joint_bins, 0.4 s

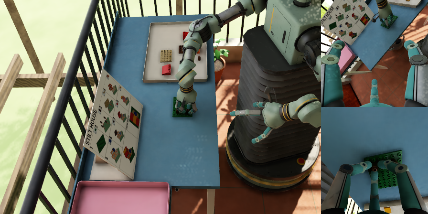R joints 73 1 -85 67 -141 107 -88, 537 46 26, 0 -1 -100, 50 -87 1, 18, tips 0 -17 146, 15 9 146, -15 8 146. L joints -10 67 42 129 -108 94 -131, 387 367 278, 57 -51 -64, -68 -73 -2, 142, tips 0 82 147, 71 -41 147, -71 -41 147. Torso joints 303. Base. Camera 805 1110 1332, -9 -65 -76, -97 23 -9

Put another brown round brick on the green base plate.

129 129 128 129 129 129 128 46 128 126 129 128 128 128 127 128 128 128 128 128 128 128 128 128 255 128 128 128 128 128 128 128 128 128 128 128 128 128
